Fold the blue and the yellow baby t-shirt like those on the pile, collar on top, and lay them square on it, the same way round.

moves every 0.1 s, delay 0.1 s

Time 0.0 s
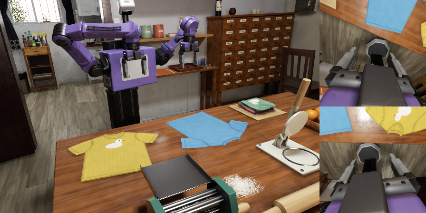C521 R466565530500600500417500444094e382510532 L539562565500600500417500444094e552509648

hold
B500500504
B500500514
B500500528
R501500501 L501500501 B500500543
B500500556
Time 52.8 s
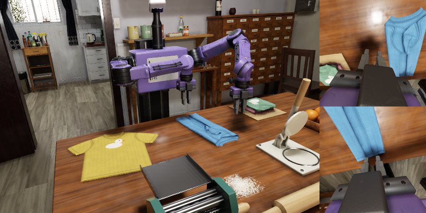C521 R532608536499600500405499468020e455556503 L593610501500600500400500494024e610529579

R499499500500500500516 L499500500500500500512
R498499499500502500500 L495501499500503500500
R496498498500505500500 L489502499500506500500
R492497496500510500500 L480504497500512500500
R489496494500514500500 L473505496500516499500
R485496492500517499500 L466507494500521499500
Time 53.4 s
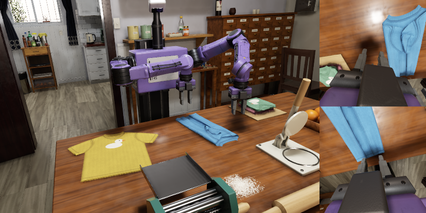C521 R531608535499600500404499472036e454556503 L591611501500600500400500499036e609529578

R483496490500520499500 L462507493500523500500e491506485
R481496489500521499500 L460508492500525500500e491509483
R481496489500522500500 L460508492500526500500e490509482
R480496489500522500500 L461509490500526500500
R479496488500522500500 L461509489500527500500
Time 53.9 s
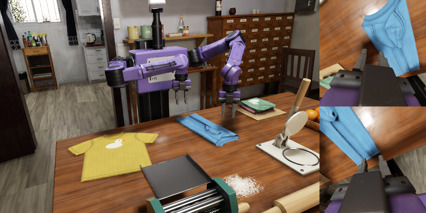C521 R524606532501600500400501496036e446557502 L577614498501600500404501528036e605531572

R478496488500522500500 L461509488500527500500
R477497487500523500500 L460508487499527501500
R476497488500523500500 L460508486499527501500
R476497487500523500500e473507501 L461508486500527501500e482514479
R476497487500523501500 L465509486500527500500e483516480
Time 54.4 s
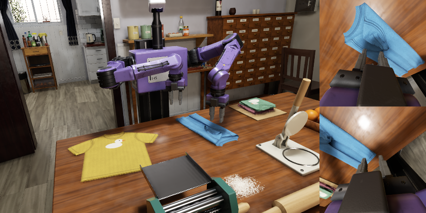C521 R517605528501600500403501522036e436558502 L564617495501600500418500557036e599534564

R476498485500523501500 L469510487500527500500
R476499484500524501500 L474512488499523500500
R477500484500525500500 L478515490499519500500
R477500484500526500500 L483519492500515500500
R478500483500526500500 L488520493500512500500
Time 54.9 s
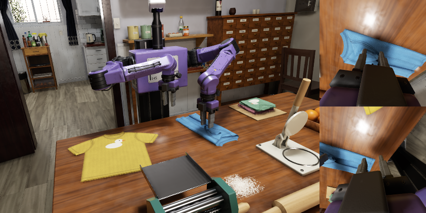C521 R507604522500600500416500554036e426560503 L551621490500600500443500582036e593540558

R480500484500527500500 L494519497
R483500485500527500500 L500516500
R485500486500527500500 L506512504
R487499487500527500500 L510508506
R489499487500528500500e489507504 L513505508
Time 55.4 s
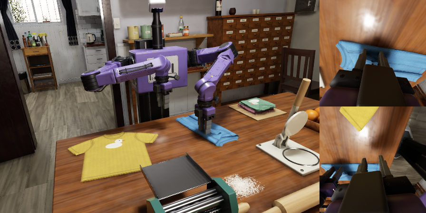C521 R500604516501600500439500579036e417562505 L548628488500600500452500588036e590544555

R492500488500528500500 L514503509
R494500487500528501500 L517501509
R496500487500527500500 L518500510
R497500487500527500500 L519500510
R498500487500527500500 L519500511
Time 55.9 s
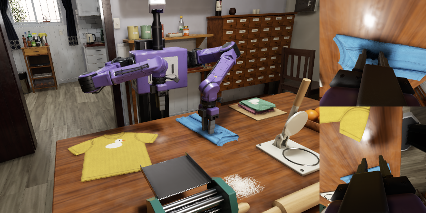C521 R496604511500600500471500596036e414564507 L554629491500600500452500588036e595544558

R498500486500527500500 L519500511e517500512
R499500486500527500500e500506501 L518500511
R500500487500528500500 L519501512
R500500487500528500500 L518501511
R501500487500528500500 L519501511
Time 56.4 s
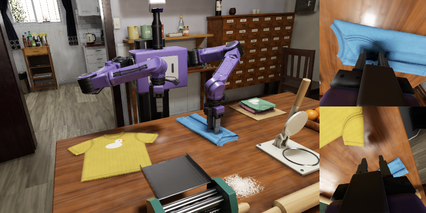C521 R496604506500600500507500600036e413566507 L561629495500600500452500588036e601543562

R502500487499527500500 L519500511
R503500487500527501500 L519500511
R505500487500527500500 L518499511
R507500486500527500500 L519498510
R509501486500527500500 L519497510
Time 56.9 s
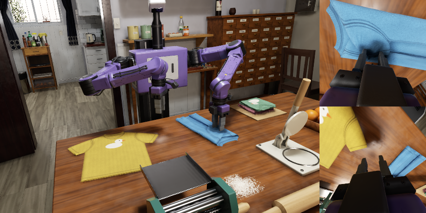C521 R496604501500600500541500591036e415567507 L568629499500600500452500588036e606543567

R512501485500527500500 L520494510e513500516
R514502484500528500500 L521492510
R516502484499528500500 L520489508
R517503484499527500500 L518487504
R517504484499527500500e520510497 L514485500499501502500
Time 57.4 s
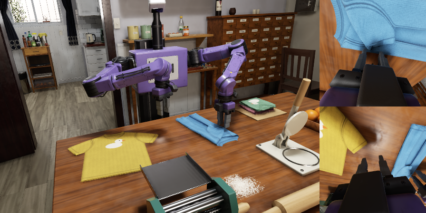C521 R500604496500600500568500573036e419569505 L575627502500600500452500588036e611542573

R518504484500527500500 L512485496498501504500
R519505485500527500500 L511483491497500506500
R519504486500527500500 L511482488496500507500
R519505487500526500500 L511482486496500507500
R518505489500524500500 L511483486496500506500
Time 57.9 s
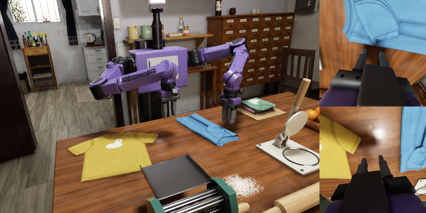C521 R507606490500600500591500541036e428572504 L581621501495600497452500588036e613541577

R515504491500520500500 L509485487497500505500
R512503493499515500500 L508488489497500504500
R508502496499510500500 L505492493
hold
hold
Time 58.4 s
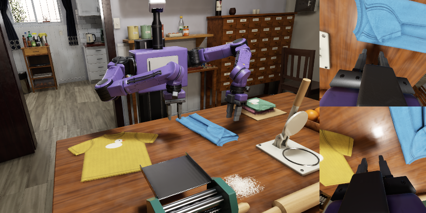C521 R513608486499600500599501517036e434574503 L584616496489599493452501588036e614542578

R500500499
hold
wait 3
L498500498 B500500502
R502500501 L497500497 B500500505
R505500501500499500500 L495500496500501500500 B500500510
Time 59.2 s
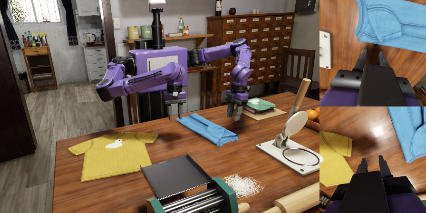C521 R513608486499600500599501515036e434574503 L584615496488599493452501588036e614542578

R508500502500498500500 L494500496 B500500514
R510500503 L493500494500502500500 B500500518
R511500503500497500500 L491500492500503500500 B500500520
R510500503 L487500489500504500500e493504487 B500500522
R508500502 L484500487500504500500e491504484 B500500523
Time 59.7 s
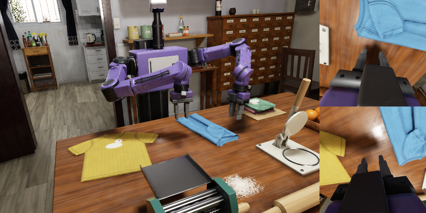C521 R522608488499600500598501522036e442574501 L588615499488599492449501586036e614541582

L481500484500505500500e489505481 B500500523
R503500501500499500500 L480499482500505500500 B500500522
L478500481500506500500 B500500521
R499500500 L478500482500505500500 B500500519
R497500499500501499500 L479500482500505500500 B500500516
